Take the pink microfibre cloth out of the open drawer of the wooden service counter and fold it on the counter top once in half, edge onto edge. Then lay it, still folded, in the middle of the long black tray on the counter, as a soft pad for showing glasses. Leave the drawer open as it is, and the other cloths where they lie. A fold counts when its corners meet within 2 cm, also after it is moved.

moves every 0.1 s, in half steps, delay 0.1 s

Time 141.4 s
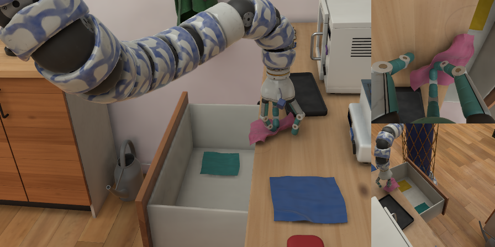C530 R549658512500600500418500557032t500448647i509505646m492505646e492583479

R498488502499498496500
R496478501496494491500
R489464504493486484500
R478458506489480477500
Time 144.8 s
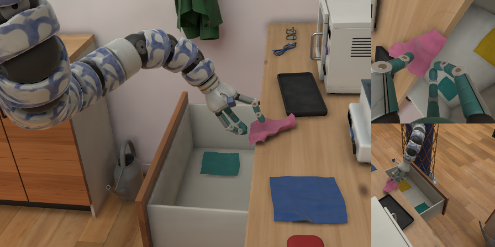C530 R527660514556582492418557511032t500448647i509505646m492505646e434601479

R518538494500500498500
R528518494
R534502495
R528484496
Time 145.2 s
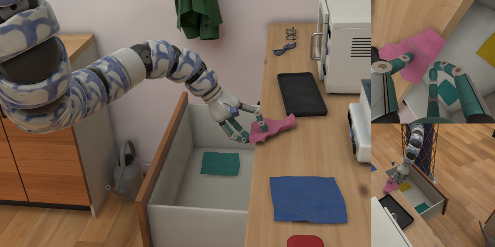C530 R530665513557582492419557511032t500448647i509505646m492505646e438604478

R517470497
R511462498
R511462498
R509472498e504482509
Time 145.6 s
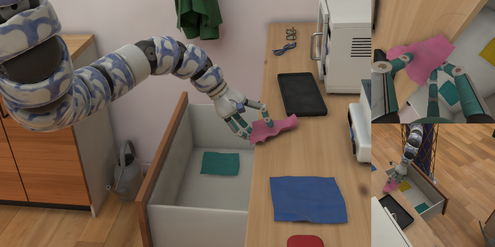C530 R533661513557582492419557512032t500448647i509506647m492505646e439602479

hold
Ri500495500m499498501
Ri500491500m499496501
Ri500488498m500499500
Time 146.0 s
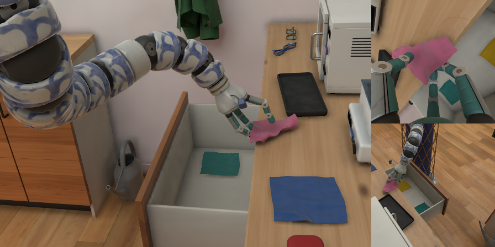C530 R533659513556582492419557512034t500448647i508509648m491505647e439600480

Ri500485497
Rt500511499i503491497
Rt500517502i503496499
Rt500512504i500496499
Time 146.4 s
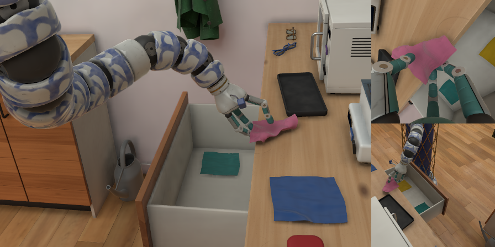C530 R533659513556582492419557512026t500458647i510506647m491504647e439600480

Rt500512503i499496499
Rt500516500i497498499
Rt500519498i497500500
Rt500519496i498502500m500501500
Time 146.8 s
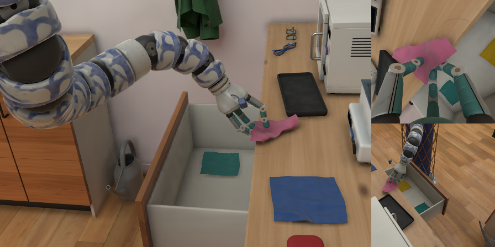C530 R534659513557582492419557512011t500477649i507503646m492504646e440600480

Rt500519495i500502500
Rt500515496i502503501
Ri502501501m500502501
Ri503499501
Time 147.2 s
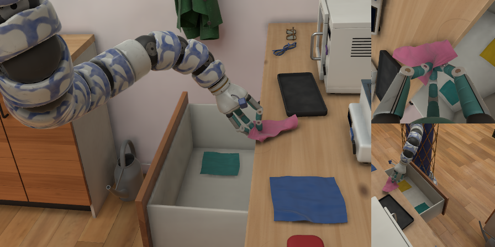C530 R534659513557582492419557512003t500493646i507507646m492506647e440600480

Rt500505497i505497501m499500501
Ri506495501m499498500
Ri506493501m499497500
Ri505492501m499496500
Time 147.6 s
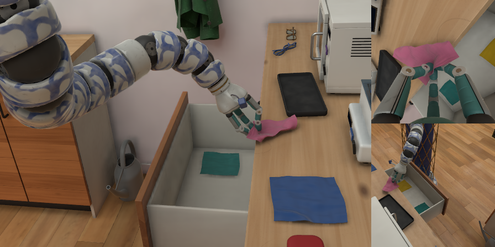C530 R534659513557582492419557512003t500493646i510505647m491505647e440600480

Ri504492500m500498499
Ri502493500m500500499
Ri500494499
Ri497496499m501500500
R500492500500500502500i496497498
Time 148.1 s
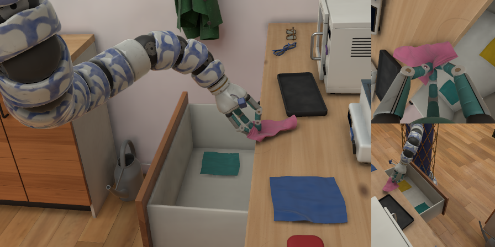C530 R534659513557582492419557512004t500493646i511504647m491506647e439600480

R498474502501500506500i494498497
R493446505501502515500i492499496
R479412510503504523500i496500498
R462390514506506532500i498500499
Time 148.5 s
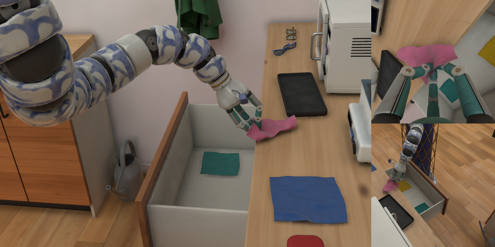C530 R533653513552585492416552513003t500494645i510505647m491506647e441596482

R443380519507506536500
R433390516505506536500
R434414515504504531500e498416538
R448440512501504523500e498438528
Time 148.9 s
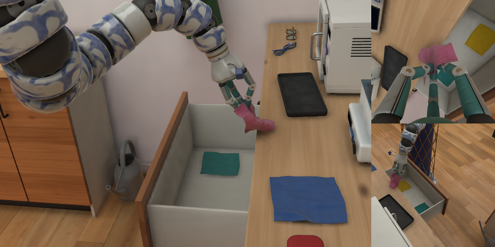C530 R524637515536593494408537516003t500494645i510506647m491506647e441582489

R470462506
R483482503
hold
hold
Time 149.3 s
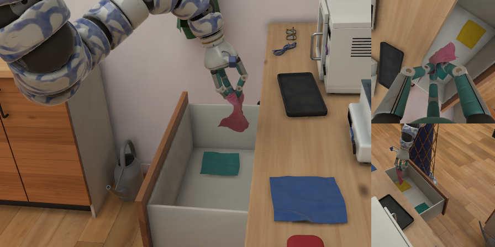C530 R521633516531595494407531518003t500494645i510506647m491506647e441577491

hold
hold
hold
hold
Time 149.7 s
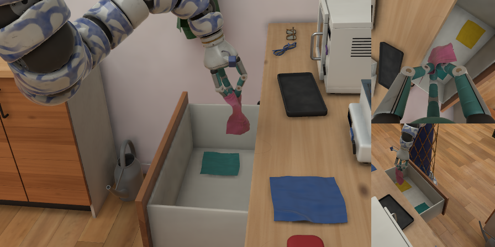C530 R520632516530595494407531518003t500494645i510506647m491506647e441577491

hold
hold
hold
hold
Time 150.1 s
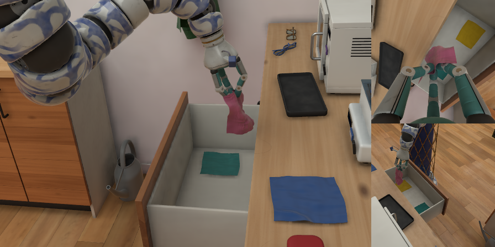C530 R520632516530595493407531518003t500494645i510506647m491506647e441577491

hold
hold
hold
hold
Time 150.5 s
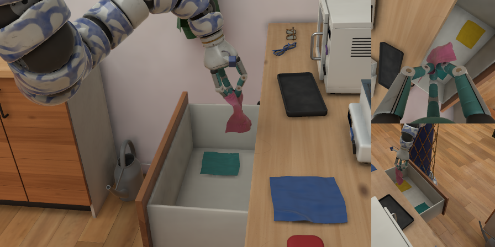C530 R520632516530595493407531518003t500494645i510506647m491506647e441577491

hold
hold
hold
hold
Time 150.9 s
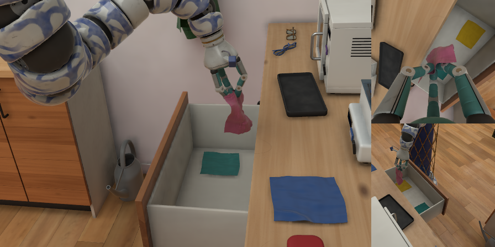C530 R520632516530595493407531518003t500494645i510506647m491506647e441577491

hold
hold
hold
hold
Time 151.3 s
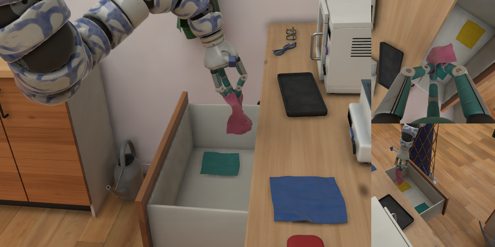C530 R520632516530595494407531518003t500494645i510506647m491506647e441577491

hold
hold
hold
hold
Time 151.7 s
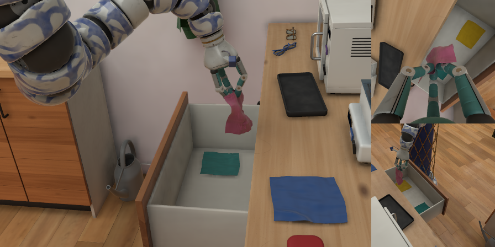C530 R520632516530595493407531518003t500494645i510506647m491506647e441577491

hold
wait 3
R500512500503500505500
R502528498504500511500
R507552497506500522500
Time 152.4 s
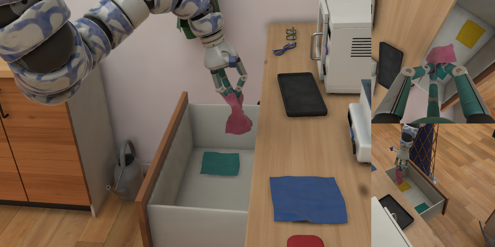C530 R521634516529596494406529518003t500494645i510506647m491506647e442577490

R513572497507500532500
R522582494509500537500
R532580493508500539500
R552568488507500532500
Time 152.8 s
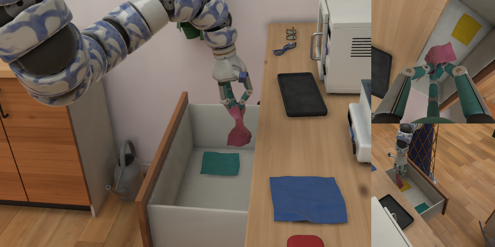C530 R523646516513599497403513519003t500494645i510506647m491506647e456580488

R571550482507500524500
R586536481505498515500
R592524479504500511500
R590514480
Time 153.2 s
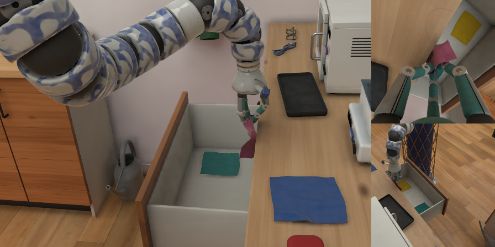C530 R535653514502600499402502518003t500494645i510506647m491506647e475582484

R588508480
R584504481
R579504482
R571500484502500500500
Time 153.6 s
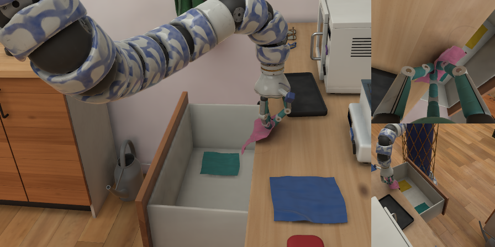C530 R548654511500600499402500519003t500494645i510506647m491506647e490582479

R560498488
R539500492
hold
hold
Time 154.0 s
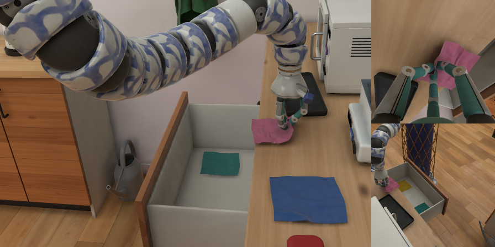C530 R556654510500600500402500519003t500494645i510506647m491506647e499581476

hold
hold
R494496501499498487500
R489494502497498477500
R483492504493496464500
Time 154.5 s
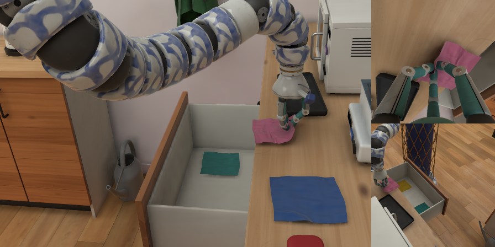C530 R556654510502600500402502518003t500494645i510506647m491506647e496582477

R479492504491496455500
R479492504490494451500
R477490501490494449500
R469490504491494447500
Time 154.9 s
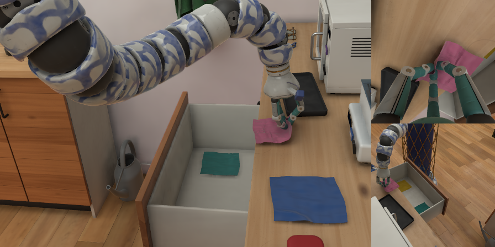C530 R554653510523597497404523516003t500494645i510506647m491506647e477588482

R464486505491494447500
R458486507491494445500
R454492507491494447500
R451492510493492445500
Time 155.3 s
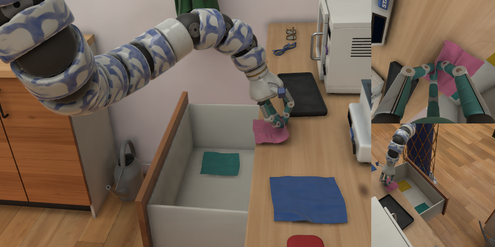C530 R550652510547588494413548511003t500494645i510506647m491506647e456596481

R445500511493492447500
R438510511494494450500
R438518513495494456500
R442522512497496465500
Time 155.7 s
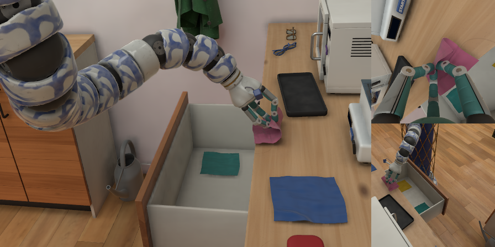C530 R543652511569572493428569507003t500494645i510506647m491506647e439606476

R449526510498498473500
R464520507
hold
hold
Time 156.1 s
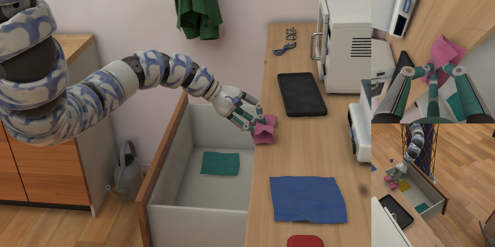C530 R536655513578562493438578505003t500494645i510506647m491506647e432612472

hold
hold
hold
R496498499500494500500
R492500498500488500500
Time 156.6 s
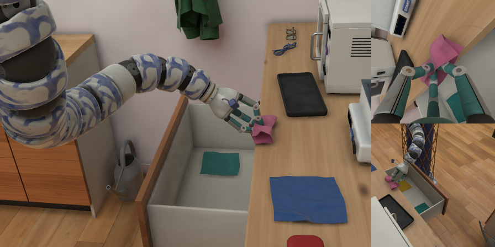C530 R536655513579561494439579505003t500494645i510506647m491506647e432612471

R489500496500478500500e472498476
R487500495500470500500e464496468
R485500495500464500500e460494465
R485500493500462500500
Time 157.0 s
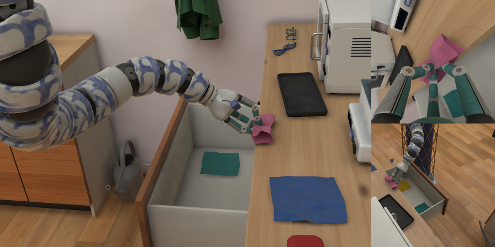C530 R534656513578562504438578497003t500494645i510506647m491506647e428612467

R488498491500468498500
R491496494500476498500
R495498497500484498500
hold
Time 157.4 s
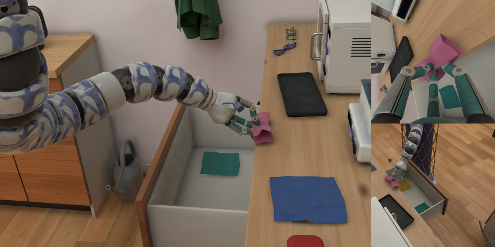C530 R533656512577562516439579488003t500494645i510506647m491506647e424611463

hold
R498498502
hold
hold
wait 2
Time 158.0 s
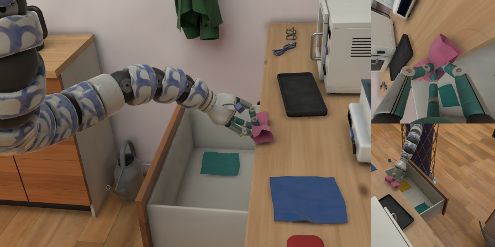C530 R533656512577562517440579487003t500494645i510506647m491506647e423611462

R500498500
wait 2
R500496500503504497500
R502494500506510493500
R504492501509518488500
R506490501514526483500
R506490501516530481500
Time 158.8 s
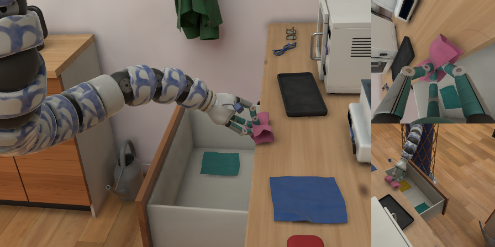C530 R534655512580558514442581492003t500494645i510506647m491506647e424613462

R508488500517532479500
R508488500514528483500
R506488499511522486500
R504490501508514490500
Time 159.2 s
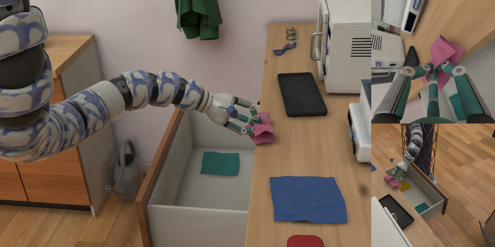C530 R535653512587549506450587508003t500494645i510506647m491506647e426618462

hold
hold
hold
hold
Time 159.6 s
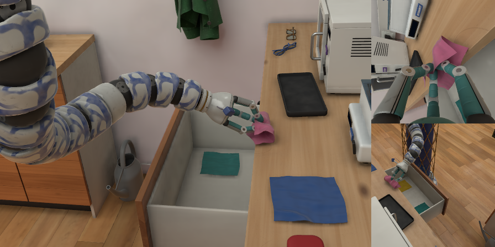C530 R536652512589546503454588512003t500494645i510506647m491506647e426619462

hold
R506496499498504512500
R515494499495508522500
R527492498494512536500
R533490499495514544500
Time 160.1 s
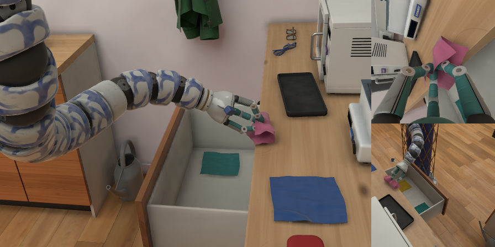C530 R537652512586551500449585512003t500494645i510506647m491506647e429615467

R535490497494514550500e575416581
R537488500493514552500
R539488500495514552500
R537492498497514554500
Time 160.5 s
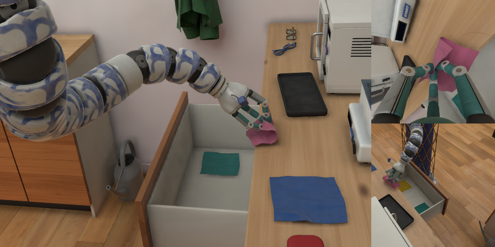C530 R542652511570571492431571514003t500494645i510506647m491506647e441603478

R538494496503514554500
R539494498507512553500
R536500495511512553500
R538502496513512554500
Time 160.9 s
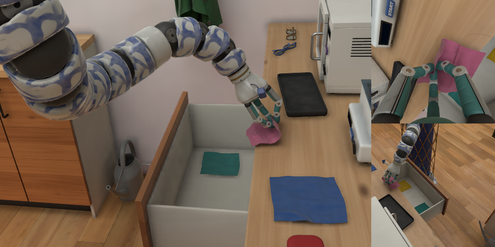C530 R547652511548587489415550520003t500494645i510506647m491506647e459593484

R540502496515510554500
R538506494515508554500
R540504492514506548500
R535506491512504541500
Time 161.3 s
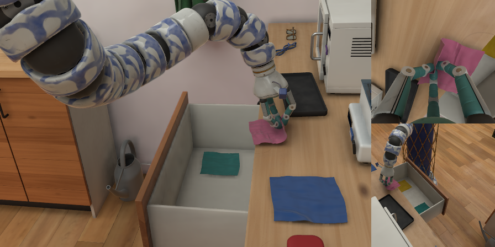C530 R553653510522597493407523527003t500494645i510506647m491506647e482585482

R524504491508502528500
hold
hold
hold
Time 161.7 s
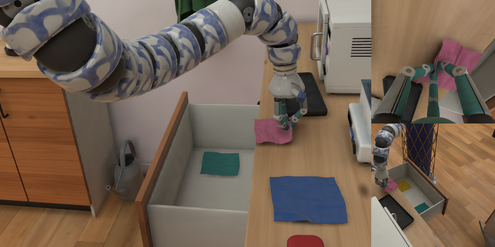C530 R556654509507600497405508529003t500494645i510506647m491506647e494582479

hold
hold
R496506501502502502500
R494514501503504505500
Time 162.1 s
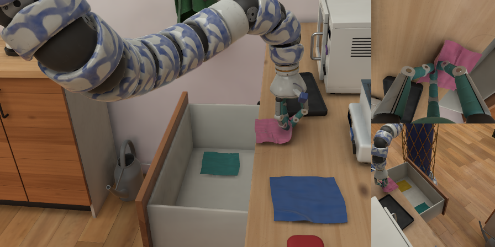C530 R556654509507600497405507529003t500494645i510506647m491506647e494582478

R492520500505506505500
R492520500505506505500
R494514501
R496508501502502502500
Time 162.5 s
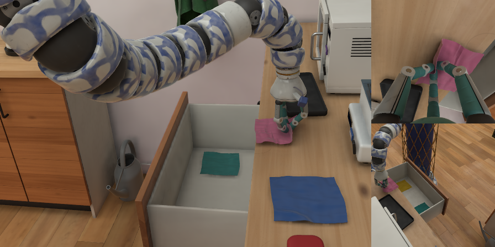C530 R556657509504600499405504532003t500494645i510506647m491506647e496583477

hold
hold
hold
hold
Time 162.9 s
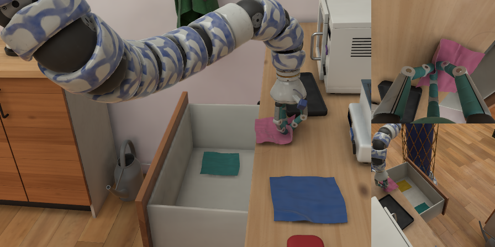C530 R556658510503600500405503532003t500495645i510507647m491506647e496583476

hold
R489500502498504500500
R483500504498506500500
R476500505498508500500
R476498505498508500500
R483498504
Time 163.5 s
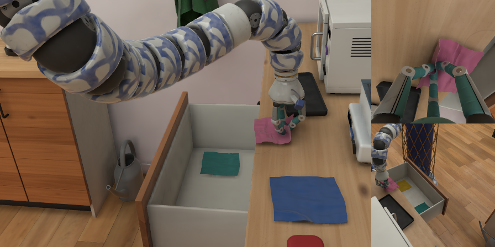C530 R554658510503600499406503535003t500495645i510507648m491506647e494584478

R489498504500504500500
R496498501
hold
hold
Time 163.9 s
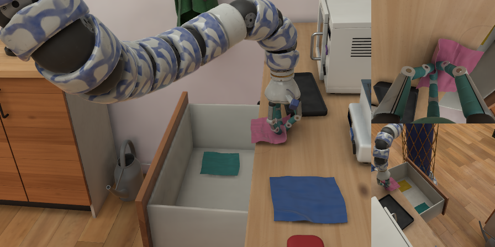C530 R552658510503600499407503537003t500495645i510507648m491506647e493584478

hold
R495488503497498487500
R491480502491496476500
R487472505488492463500
R481470504485490456500
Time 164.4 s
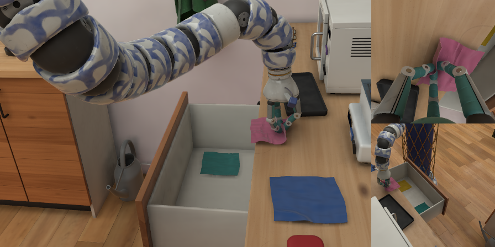C530 R552656511512599496407513535003t500495645i510507647m491506647e486585481

R477472503486490450500
R473476502487490446500e357534521
R471480504487490444500e357540510
R469480504487490444500e361548499
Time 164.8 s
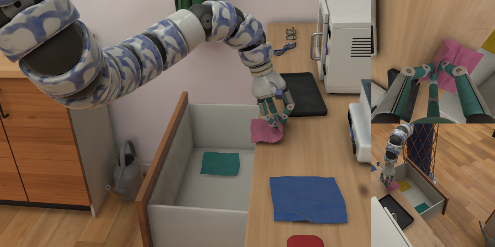C530 R550652511537592492412538529003t500495645i510507647m491506647e466589484

R464486505489490445500
R462490504490490443500
R458492505492490443500
R456496507494492443500
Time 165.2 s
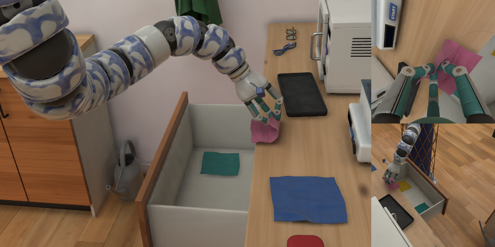C530 R546650512562578490425562523003t500495645i510507647m491506647e447598482

R449504508494492443500
R447508511496494444500
R447516511494496450500
R449520510495498456500
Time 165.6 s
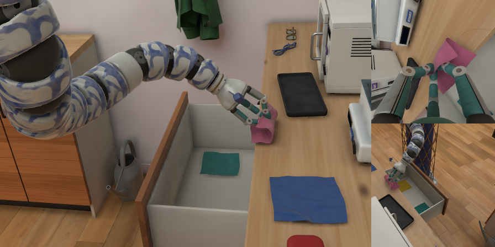C530 R539650513581557490445581518003t500495645i510507647m491506647e433611474

R462518506
R477512503497500483500
hold
R496500501
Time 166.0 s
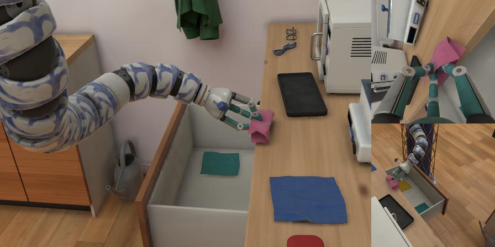C530 R535652513588546489456588517003t500495645i510507647m491506647e430617470

hold
hold
R496500499500494500500
R497500497500488500500
R495500495500480500500
